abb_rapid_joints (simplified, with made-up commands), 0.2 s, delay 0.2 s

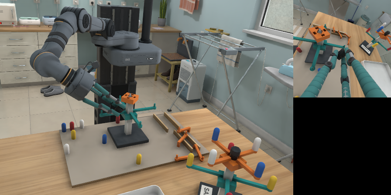R joints 71 -34 68 59 17 103 -51, 556 -203 1032, 18 80 -57, 52 42 75, 27. Torso joints 858. Base. Camera 1320 -473 1467, -81 40 -43, 41 91 9
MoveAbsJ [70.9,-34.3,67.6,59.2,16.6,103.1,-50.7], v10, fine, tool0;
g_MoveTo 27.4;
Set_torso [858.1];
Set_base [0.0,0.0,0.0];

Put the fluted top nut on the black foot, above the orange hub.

MoveAbsJ [77.7,-38.2,69.3,65.9,18.7,114.7,-75.1], v200, fine, tool0;
g_MoveTo 19.3;
Set_base [0.0,-0.2,0.0];
